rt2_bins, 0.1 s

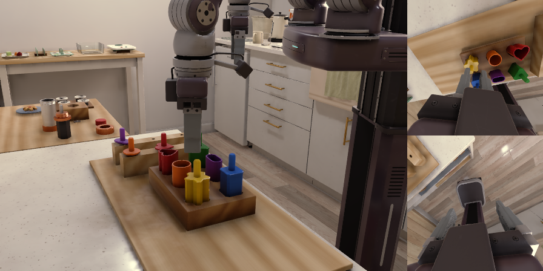R 284 -97 241, 0 0 -100, 0 -100 0, 94. L 413 438 160, 1 0 -100, -3 -100 0, 24. Base. Camera 406 1091 397, -2 -95 -32, -100 2 1

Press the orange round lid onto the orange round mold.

0 128 128 128 128 128 128 0 138 114 129 128 128 126 157 128 128 128
